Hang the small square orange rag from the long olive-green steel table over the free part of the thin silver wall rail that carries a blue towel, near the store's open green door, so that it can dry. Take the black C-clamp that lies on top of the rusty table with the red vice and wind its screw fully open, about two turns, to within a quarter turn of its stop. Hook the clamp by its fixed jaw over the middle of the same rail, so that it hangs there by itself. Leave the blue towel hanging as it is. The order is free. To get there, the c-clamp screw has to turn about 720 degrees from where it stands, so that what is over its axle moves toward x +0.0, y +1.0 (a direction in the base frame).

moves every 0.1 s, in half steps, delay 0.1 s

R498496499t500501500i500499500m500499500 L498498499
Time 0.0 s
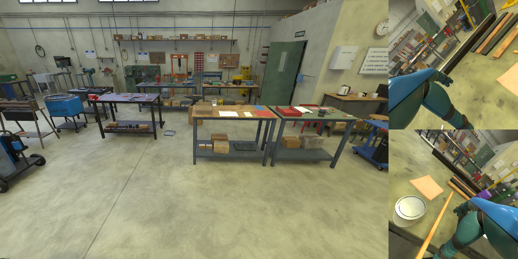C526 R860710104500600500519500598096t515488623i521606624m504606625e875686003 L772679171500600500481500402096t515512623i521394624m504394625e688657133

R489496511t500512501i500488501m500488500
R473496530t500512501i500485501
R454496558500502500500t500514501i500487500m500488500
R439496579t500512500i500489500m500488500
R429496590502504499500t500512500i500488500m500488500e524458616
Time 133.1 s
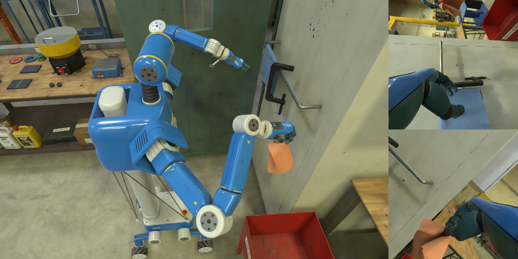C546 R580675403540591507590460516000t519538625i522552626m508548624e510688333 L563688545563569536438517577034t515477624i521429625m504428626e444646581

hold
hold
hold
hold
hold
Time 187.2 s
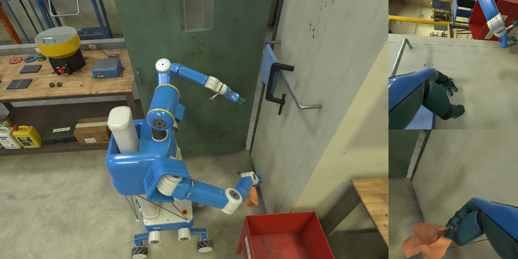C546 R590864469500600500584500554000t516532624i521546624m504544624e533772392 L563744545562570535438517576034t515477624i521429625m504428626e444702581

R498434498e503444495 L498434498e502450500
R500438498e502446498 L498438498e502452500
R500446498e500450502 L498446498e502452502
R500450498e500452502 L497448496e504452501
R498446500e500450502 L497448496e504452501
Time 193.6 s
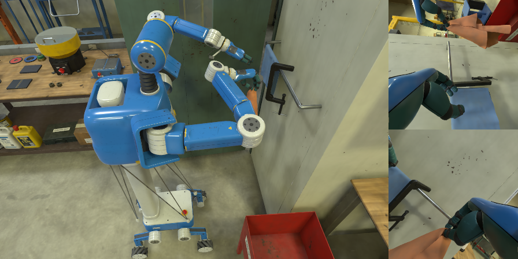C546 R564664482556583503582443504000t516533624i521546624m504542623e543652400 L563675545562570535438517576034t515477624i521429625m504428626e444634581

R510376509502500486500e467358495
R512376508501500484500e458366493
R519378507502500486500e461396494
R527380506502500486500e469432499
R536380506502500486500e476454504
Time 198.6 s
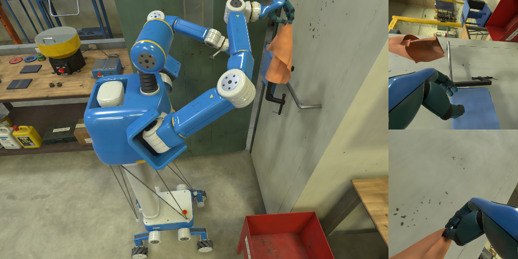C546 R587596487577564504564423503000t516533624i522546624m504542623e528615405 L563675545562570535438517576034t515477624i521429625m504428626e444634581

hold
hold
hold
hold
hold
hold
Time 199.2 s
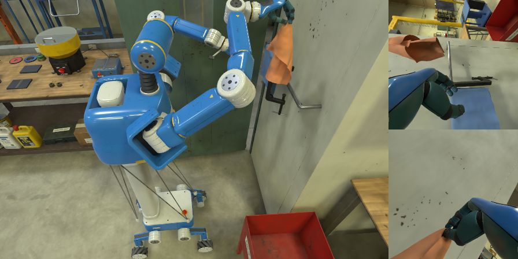C546 R587596487577564504564423503000t516533624i522546624m504542623e528615405 L563675545562570535438517576034t515477624i521429625m504428626e444634581

hold
R518496497
R540496497
R568496497
R585496498
R593496499
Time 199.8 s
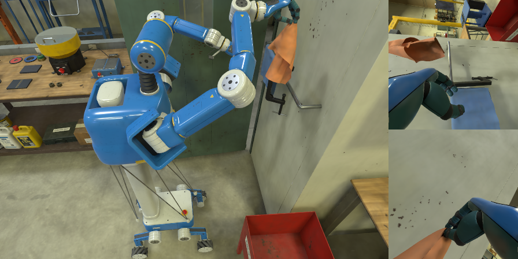C546 R596596487577564504564423503000t516533624i522546624m504542623e530617408 L563675545562570535438517576034t515477624i521429625m504428626e444634581

R593496499500500500500e503512542
R591502499e501514544
R583512498e503518542
R560532498502500498500e510526525
R536548498e515528504
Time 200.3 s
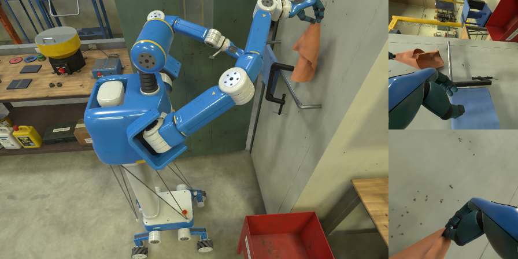C546 R616597488576565503565424503000t516533624i522546624m504542623e530620415 L563675545562570535438517576034t515477624i521429625m504428626e444634581

R514560498
R501564494
R495564495
R495564495
R495564497
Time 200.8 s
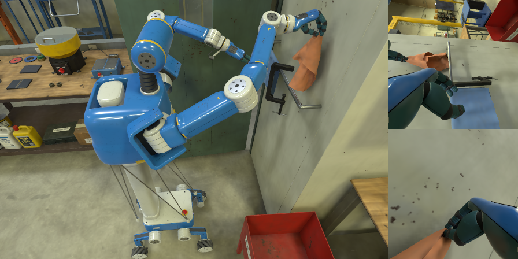C546 R621611488577564504564423503000t516533624i522546624m504542623e534627412 L563675545562570535438517576034t515477624i521429625m504428626e444634581

R496566499
R495566497e514528489
R495566497e512528488
R495560497e511526490
R495558497500500502500e512530496
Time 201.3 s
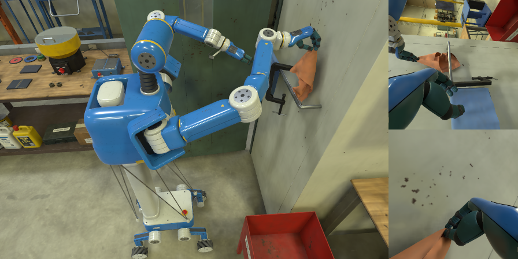C546 R620629488577564504564423503000t516533624i522546624m504542623e539635407 L563675545562570535438517576034t515477624i521429625m504428626e444634581

R495546497e508522497
R495538497
R496520499
hold
hold
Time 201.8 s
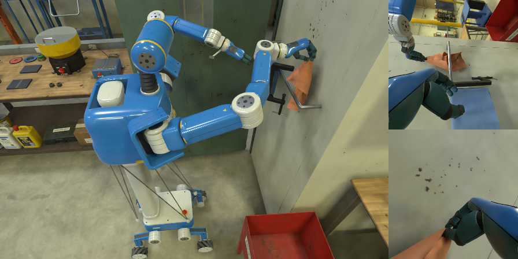C546 R620638488576565504565424503000t516533624i522546624m504542623e540639405 L563675545562570535438517576034t515477624i521429625m504428626e444634581

hold
R497496496
hold
hold
hold
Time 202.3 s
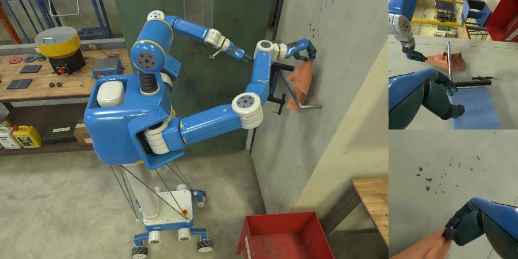C546 R620638488576565504565424503000t516533624i522546624m504542623e540639406 L563675545562570535438517576034t515477624i521429625m504428626e444634581

hold
hold
hold
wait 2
R475498494500500498500
R452498494499500496500
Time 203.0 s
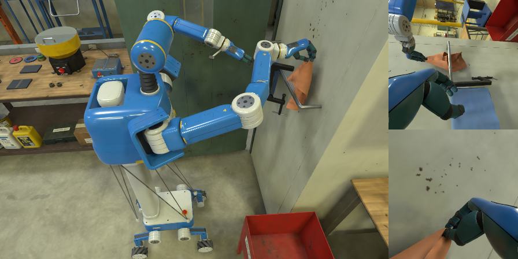C546 R620638488576565504565424503000t516533624i522546624m504542623e540639405 L563675545562570535438517576034t515477624i521429625m504428626e444634581

R426500492
R411500491501500494500e498490476
R401506492501500492500
R401512492500500490500
R406524493500500490500
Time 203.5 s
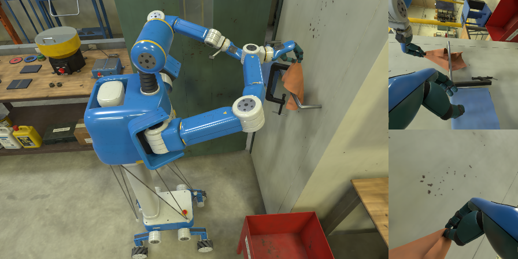C546 R602639487580561504560420503000t516533624i522546624m504542623e540637399 L563675545562570535438517576034t515477624i521429625m504428626e444634581

R410536493500500488500e503510495
R415548492500500488500e503510504
R420558493500502488500
R428566494502502488500
R436574494502502488500
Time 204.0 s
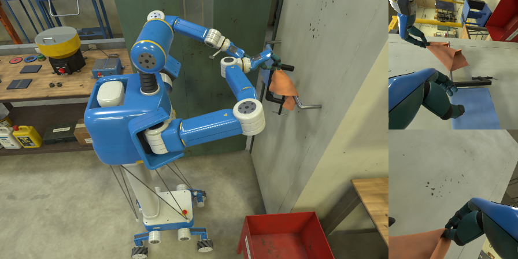C546 R585648486584553505553415503000t516533624i522546624m504542623e541639399 L563675545562570535438517576034t515477624i521429625m504428626e444634581

R447582497500500486500e508538525
R457588497500500486500e507540529
R469590497500500486500e507542527
R481594495502500488500e508568523
R493596495502500486500e507588519
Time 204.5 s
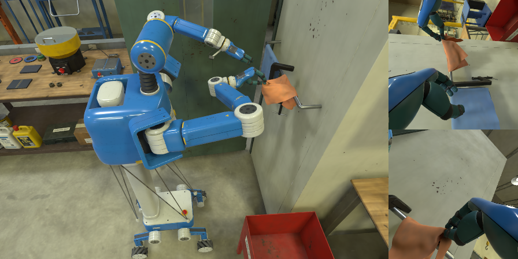C546 R573669485590542505542409502000t516533624i522546624m504542623e543652405 L563675545562570535438517576034t515477624i521429625m504428626e444634581

R506594497500502486500e504596512
R518592497500502486500e500590510
R528588499500500486500e496596499
R536576500502498486500e492594489
R542568499502500488500e487596486
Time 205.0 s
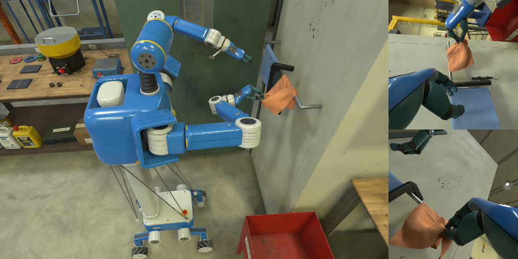C546 R577690486595532504532405502000t516533624i522546624m504542623e543674406 L563675545562570535438517576034t515477624i521429625m504428626e444634581

R542552499502500489500e486578488
R542544499500500490500e485570492
R544534499500498490500e487554492
R546530498500498490500
R547524500500500490500
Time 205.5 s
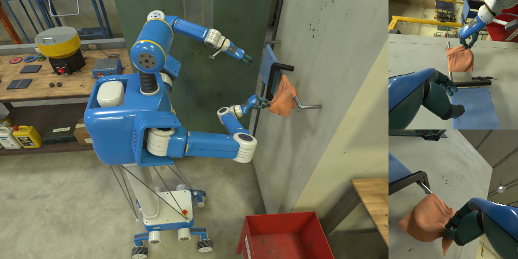C546 R587702486597524505524403501000t516533624i522546624m504542623e540689404 L563675545562570535438517576034t515477624i521429625m504428626e444634581

R545520501500500490500
R538512500501500492500
R530508497
R516502497
hold
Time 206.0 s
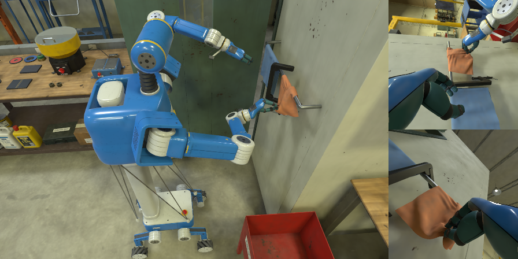C546 R597706486598518505518402501000t516533624i522546624m504542623e539691406 L563675545562570535438517576034t515477624i521429625m504428626e444634581

hold
hold
R498496498500500498500
hold
hold
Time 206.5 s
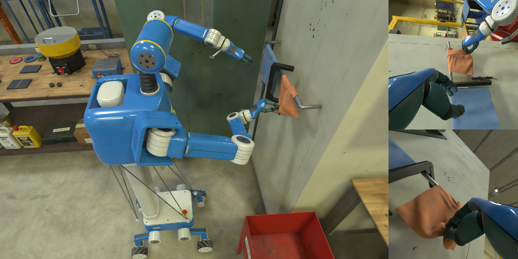C546 R597706486598517505517401501000t516533624i522546624m504542623e539691406 L563675545562570535438517576034t515477624i521429625m504428626e444634581

hold
hold
hold
hold
hold
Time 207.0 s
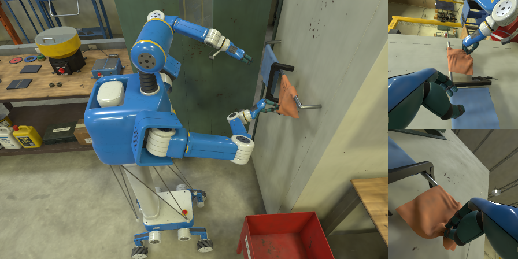C546 R597706487598517505517401501000t516533624i522546624m504542623e539691406 L563675545562570535438517576034t515477624i521429625m504428626e444634581

hold
hold
hold
hold
R479488497501500504500
R459476497501500508500
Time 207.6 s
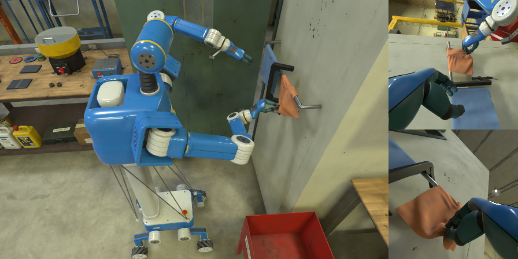C546 R597706487598517505517401501000t516533624i522546624m504542623e539691406 L563675545562570535438517576034t515477624i521429625m504428626e444634581

R438460494500500512500e509476482
R430448493499500516500e507484481
R428434494499500518500e500502478
R434426495499500518500e494520479
R446414495499500518500e492526487
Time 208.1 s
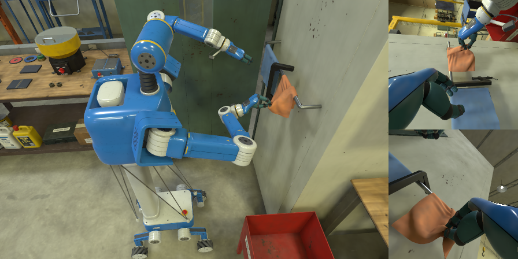C546 R583696486596529505529404502000t516533624i522546624m504542623e539690400 L563675545562570535438517576034t515477624i521429625m504428626e444634581

R461410496499500518500e496512499
R475404496501500518500e503488508
R486400498501500516500e512464510
R500400498501500516500e514452514
R514400498499500516500
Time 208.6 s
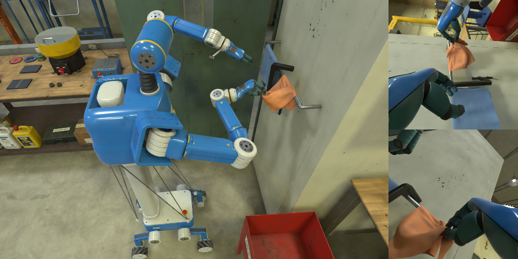C546 R576676486590543505543410502000t516533624i522546624m504542623e540687401 L563675545562570535438517576034t515477624i521429625m504428626e444634581

R528404499499500518500
R540412499499500518500
R544432499500500514500
R540456497
R510498496500500498500e501496496
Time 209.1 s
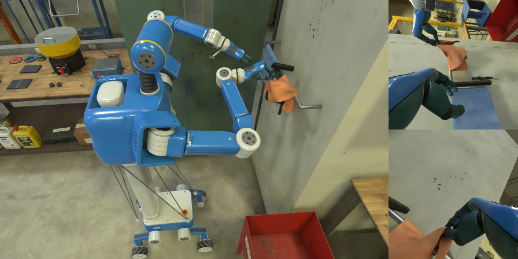C546 R584657486583555504555417503000t516533624i522546624m504542623e542678404 L563675545562570535438517576034t515477624i521429625m504428626e444634581

R477538496500500490500e497518492
R459568495502500486500e492538491
R463576494501500484500e490546489
R475582496501500482500e490546488
R488584498501500482500e488544488
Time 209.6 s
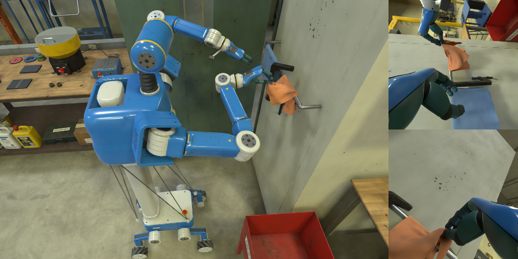C546 R580666486587549505549413502000t516533624i522546624m504542623e541683402 L563675545562570535438517576034t515477624i521429625m504428626e444634581

R502586498501500482500e488540490
R512584498501500482500
R522576498501500482500
R528566499501500484500
R532554499502500486500
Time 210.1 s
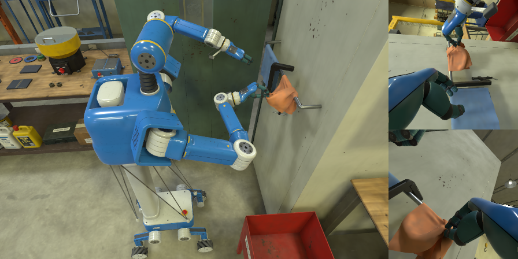C546 R582687486594534505534406502000t516533624i522546624m504542623e538694399 L563675545562570535438517576034t515477624i521429625m504428626e444634581

R535544500500500486500e495512505
R538536500500500488500
R540528499502500488500
R540524499502500488500
R540518499502500488500
